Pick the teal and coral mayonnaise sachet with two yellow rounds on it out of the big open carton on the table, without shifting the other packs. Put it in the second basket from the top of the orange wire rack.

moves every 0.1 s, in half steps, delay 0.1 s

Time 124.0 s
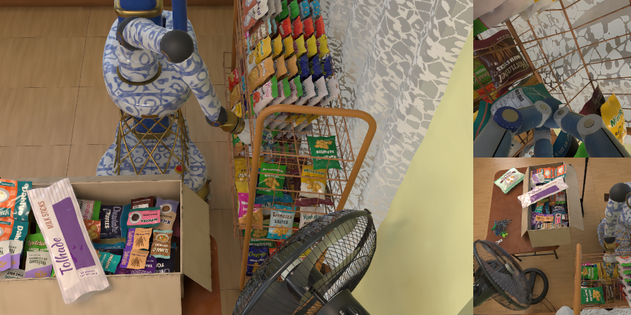C552 R549900576579561506541455420003t500499646i489502641m483496650e470787571

R496508490504510510500
R498508492502510510500
R498508492502510510500
hold
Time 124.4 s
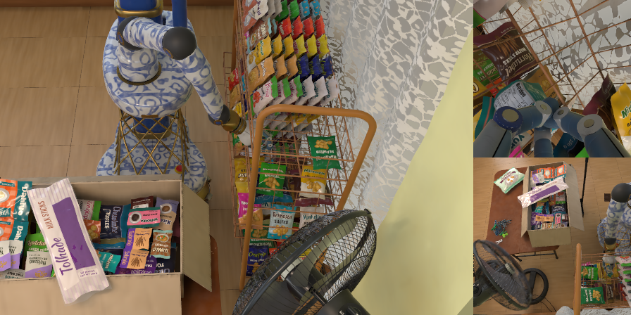C552 R549902574574567502538461416003t500499646i489502640m483496650e472785573

hold
hold
hold
hold
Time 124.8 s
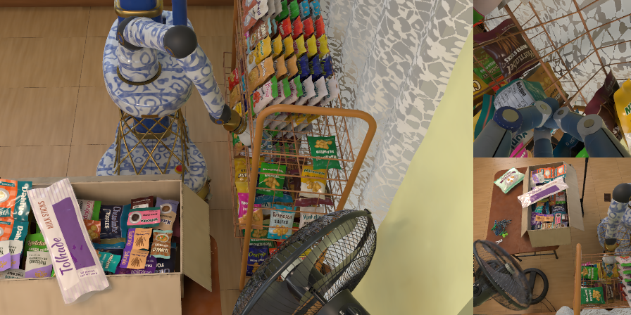C552 R549902574573568502537462416003t500499646i489502640m483495650e472785574

hold
hold
hold
hold
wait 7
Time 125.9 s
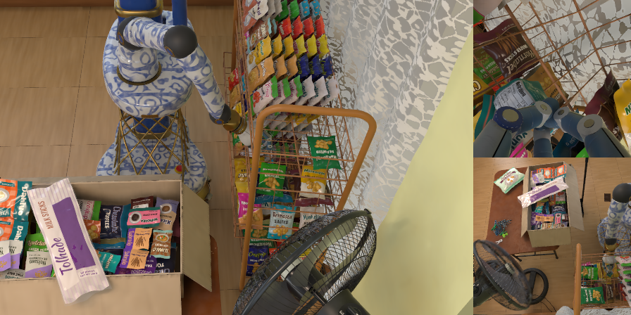C552 R549903574573568502537462416003t500499646i489502641m484495650e472785574

hold
hold
hold
hold
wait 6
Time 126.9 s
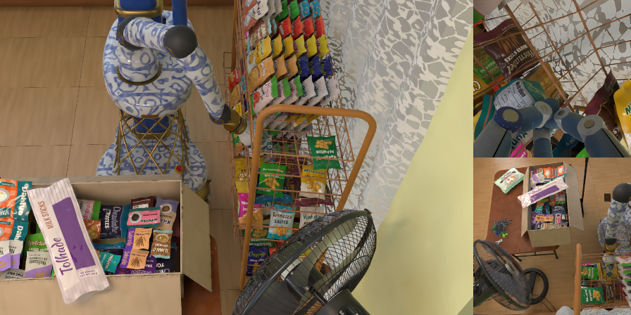C552 R549903574573568502537462416003t500500645i489503641m484494650e472785574

hold
hold
hold
hold
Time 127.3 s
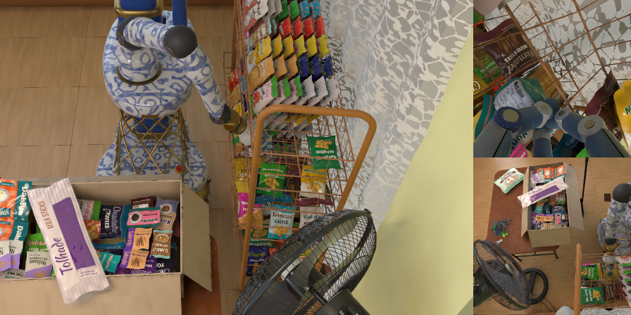C552 R549903574573568502537462416003t500500645i489504641m484494649e472785574

hold
hold
hold
hold
